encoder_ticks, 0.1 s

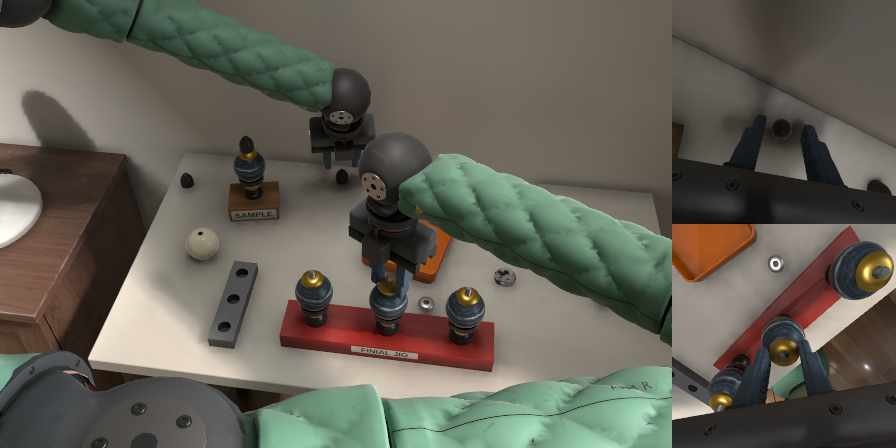R joints 84 69 -95 133 -99 84 -91, 553 -307 144, 0 0 -100, -41 -91 0, 31. L joints 98 1 -125 76 85 -60 100, 889 -138 50, 32 13 -94, 36 -93 0, 39. Torso joints 714. Base. Camera -78 -430 913, 67 21 -71, 28 -96 -2
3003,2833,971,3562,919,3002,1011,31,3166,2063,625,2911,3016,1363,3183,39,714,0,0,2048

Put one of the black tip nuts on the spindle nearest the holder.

2998,2832,969,3561,912,2998,1013,21,3149,2055,613,2900,3006,1378,3191,39,713,0,0,2048
